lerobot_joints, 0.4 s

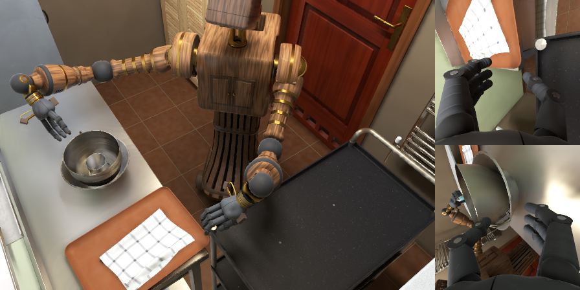R joints 36 73 62 111 -107 107, 503 -601 146, 35 68 -64, -29 -57 -77, 60, tips 0 -39 145, 23 38 147, 0 38 147, -23 38 147. L joints 60 -7 67 29 -100 -44, 760 43 97, 33 -56 -76, -35 68 -65, 56, tips 0 38 145, 23 -36 147, 0 -36 147, -23 -36 147. Torso joints 606. Camera 1288 154 1180, -62 -12 -77, -19 98 0
{"right_j1.pos": 36.4, "right_j2.pos": 72.8, "right_j3.pos": 61.7, "right_j4.pos": 110.7, "right_j5.pos": -107.3, "right_j6.pos": 107.4, "right_grip.pos": 47, "right_thumb_x.pos": 0.0, "right_thumb_y.pos": -39.3, "right_thumb_z.pos": 144.8, "right_index_x.pos": 23.0, "right_index_y.pos": 37.8, "right_index_z.pos": 146.7, "right_middle_x.pos": 0.0, "right_middle_y.pos": 37.9, "right_middle_z.pos": 146.6, "right_ring_x.pos": -23.0, "right_ring_y.pos": 37.8, "right_ring_z.pos": 146.7, "left_j1.pos": 60.4, "left_j2.pos": -6.9, "left_j3.pos": 67.2, "left_j4.pos": 29.1, "left_j5.pos": -100.5, "left_j6.pos": -44.2, "left_grip.pos": 44, "left_thumb_x.pos": 0.0, "left_thumb_y.pos": 37.7, "left_thumb_z.pos": 145.2, "left_index_x.pos": 23.0, "left_index_y.pos": -35.6, "left_index_z.pos": 146.6, "left_middle_x.pos": 0.0, "left_middle_y.pos": -35.6, "left_middle_z.pos": 146.6, "left_ring_x.pos": -23.0, "left_ring_y.pos": -35.6, "left_ring_z.pos": 146.6, "t1.pos": 606.3}

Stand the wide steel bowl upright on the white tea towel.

{"right_j1.pos": 33.5, "right_j2.pos": 73.3, "right_j3.pos": 63.3, "right_j4.pos": 112.4, "right_j5.pos": -104.9, "right_j6.pos": 107.4, "right_grip.pos": 39, "right_thumb_x.pos": 0.0, "right_thumb_y.pos": -34.3, "right_thumb_z.pos": 144.8, "right_index_x.pos": 23.0, "right_index_y.pos": 32.8, "right_index_z.pos": 146.7, "right_middle_x.pos": 0.0, "right_middle_y.pos": 32.9, "right_middle_z.pos": 146.5, "right_ring_x.pos": -23.0, "right_ring_y.pos": 32.8, "right_ring_z.pos": 146.7, "left_j1.pos": 60.5, "left_j2.pos": -6.9, "left_j3.pos": 67.1, "left_j4.pos": 29.1, "left_j5.pos": -100.4, "left_j6.pos": -44.2, "left_grip.pos": 44, "left_thumb_x.pos": 0.0, "left_thumb_y.pos": 36.8, "left_thumb_z.pos": 144.8, "left_index_x.pos": 23.0, "left_index_y.pos": -36.0, "left_index_z.pos": 146.7, "left_middle_x.pos": 0.0, "left_middle_y.pos": -36.0, "left_middle_z.pos": 146.8, "left_ring_x.pos": -23.0, "left_ring_y.pos": -36.0, "left_ring_z.pos": 146.8, "t1.pos": 606.3}
